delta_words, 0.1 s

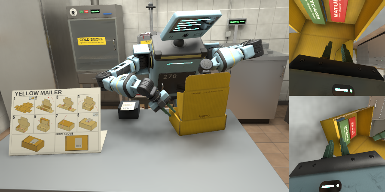R 126 495 987, 64 76 12, 74 -65 14, 21. L 324 441 968, 0 77 -64, 100 0 1, 30. Base. Camera 583, -1 37 93, 100 4 0

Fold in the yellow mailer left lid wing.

R down 6 tipleft 1 close 1 L left 3 near 23 tipaway 0 close 1 B500500500
